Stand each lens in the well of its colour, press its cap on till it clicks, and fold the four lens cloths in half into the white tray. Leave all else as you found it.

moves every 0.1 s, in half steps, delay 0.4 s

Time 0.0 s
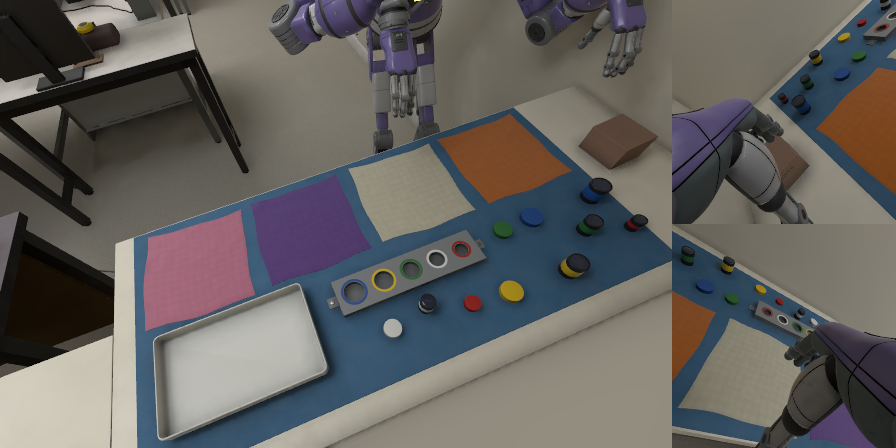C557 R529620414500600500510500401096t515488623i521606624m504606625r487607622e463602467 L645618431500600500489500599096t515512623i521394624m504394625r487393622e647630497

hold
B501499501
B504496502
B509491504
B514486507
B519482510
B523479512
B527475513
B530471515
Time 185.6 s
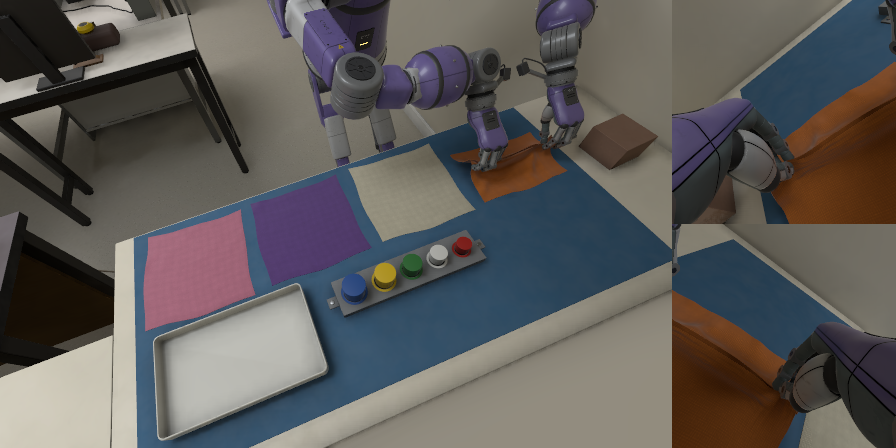C557 R580654389500600501530501405000t513554619i522556624m504560624r487556622e501595389 L622654402500600500470500595000t516453622i521440626m504440623r487443622e635588497

R500452500r500499500 L500452500t501488495
R500452500 L500450500i499513496
R500452500 L500452500
R500452500 L500452500
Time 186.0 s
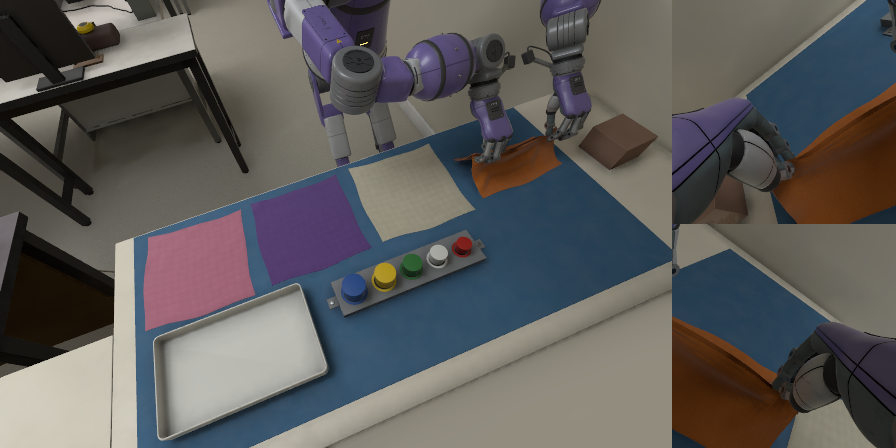C557 R580646389500600501530501405000t513554619i522556625m504560624r487556622e501591387 L622647402500600500470500595000t516453622i522440626m504440623r487444622e635586498

R501458498 L500458500
R500464500 L500464500i498513495
R500472500 L500472500r500501500
R500478500 L500478500
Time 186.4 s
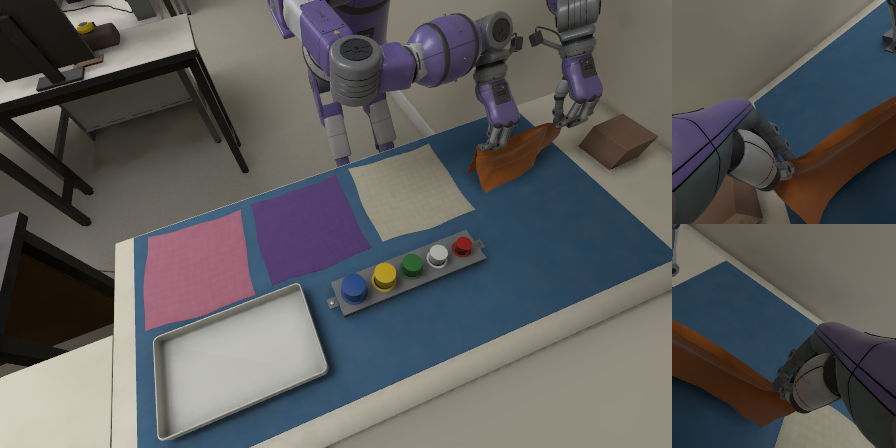C557 R580636389500600501530501405000t513553619i522555625m504559624r487555622e501586386 L622636402500600500470500595000t517453622i522440626m504440623r487444622e635583499

R500482500 L501482498
R500488500 L500488500
L500494500
hold
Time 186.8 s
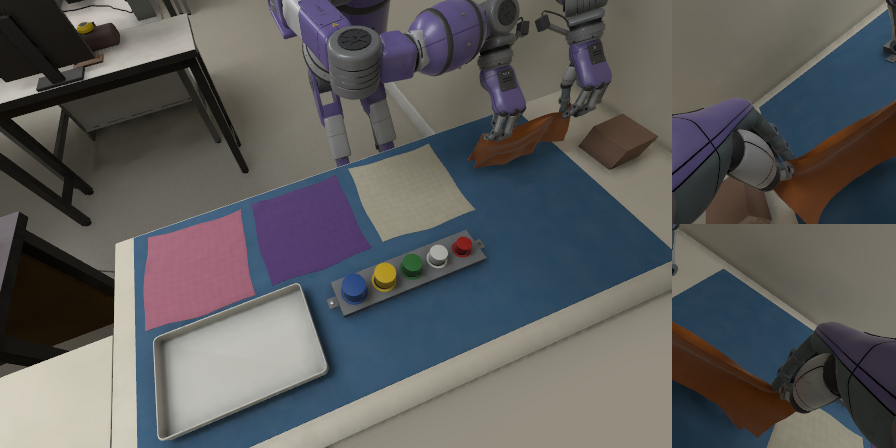C557 R580630389500600501530501405000t513553619i522555625m504559624r487555622e501582386 L622630403500600500470500595000t516453622i521440626m504440623r487444622e636581499

hold
R500500500
hold
hold
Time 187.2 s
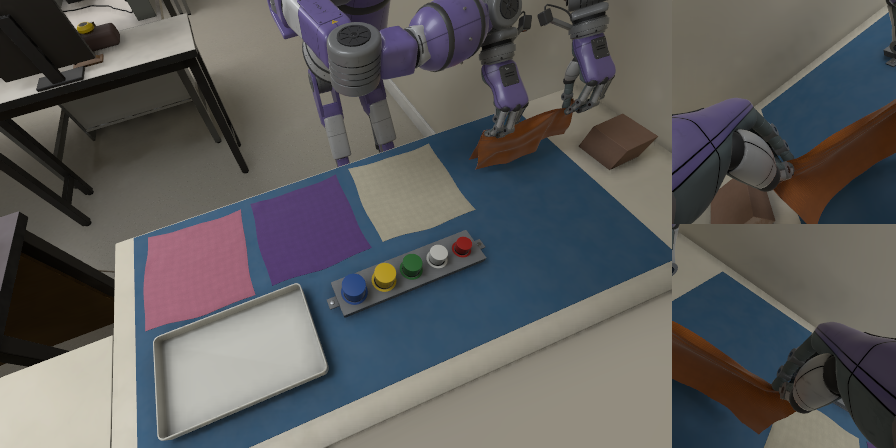C557 R580627389500600501530501405000t513553619i522555625m504559624r487555622e501580386 L622627402500600500470500595000t516453622i520440626m504440623r487444622e636581499

hold
hold
hold
hold
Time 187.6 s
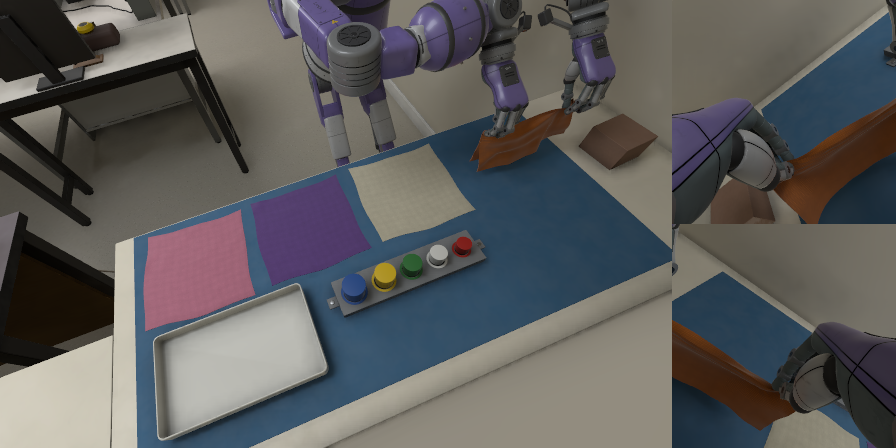C557 R580627389500600501530501405000t513553619i522555625m504559624r487555622e501580386 L622627402500600500470500595000t516453622i520440626m504440623r487444622e636581499

hold
hold
hold
hold
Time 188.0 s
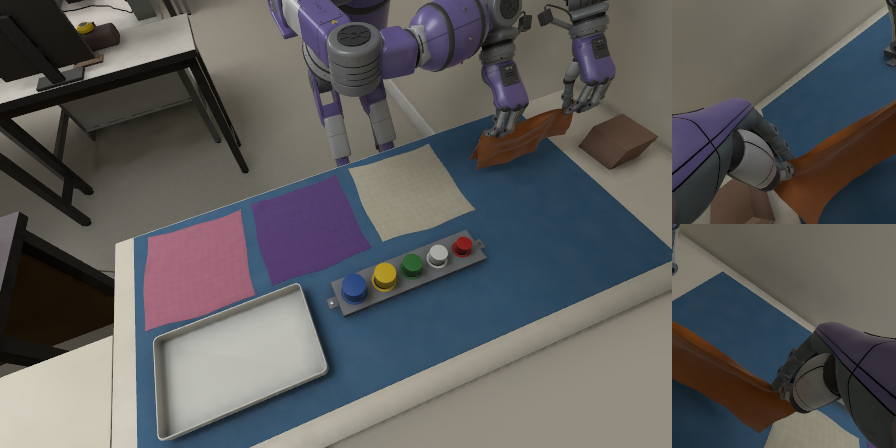C557 R580627389500600501530501405000t513553619i522555625m504559624r487555622e501580386 L622627402500600500470500595000t516453622i520440626m504440623r487444622e636581499

hold
hold
hold
hold
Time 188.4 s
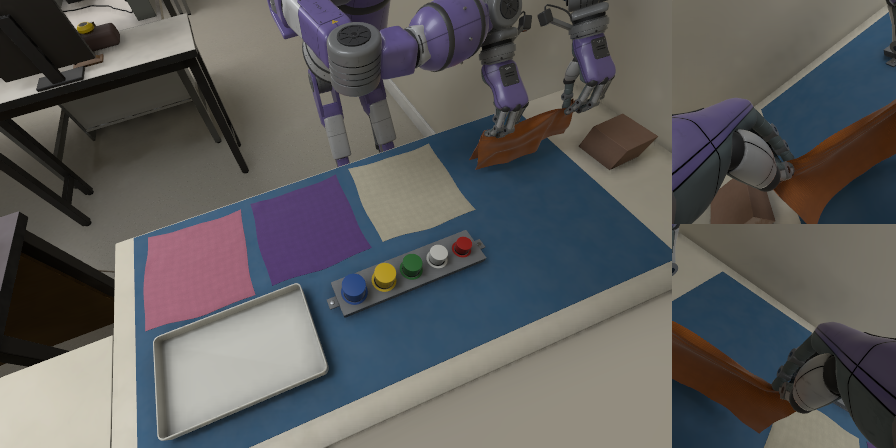C557 R580627389500600501530501405000t513553619i522555625m504559624r487555622e501580386 L622627402500600500470500595000t516453622i520440626m504440623r487444622e636581499

R495500497 L495500497
R486500493e483510494 L486500493
R474498489e472508488 L474498489498500499500
R467498485 L467498485
R458498481498498499500 L458498481
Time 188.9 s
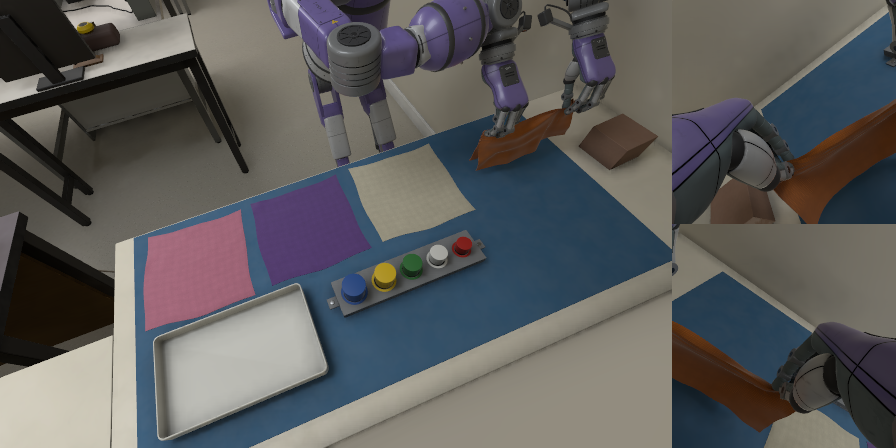C557 R580627389500600501530501405000t513553619i522555625m504559624r487555622e501580386 L622627402500600500470500595000t516453622i520440626m504440623r487444622e636581499

R452498475 L451498477498498499500
R443498471498498499500 L441498474e500514451
R435496469 L434496471
R430496469498500499500 L430496469498500499500
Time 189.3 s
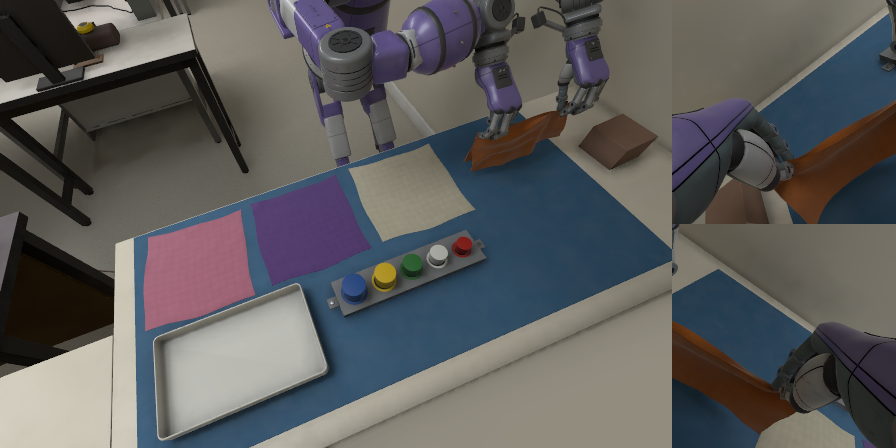C557 R575627387500600501530501405000t513553619i522555625m504559624r487555622e497581384 L618627400500600499470501595000t516453622i520440626m504440623r487444622e636582496

R430498469497500501500 L430498471
R431498467497500501500 L430498471498498499500
R431498467498498499500 L429496468498498499500
R430496466498498499500 L429496468
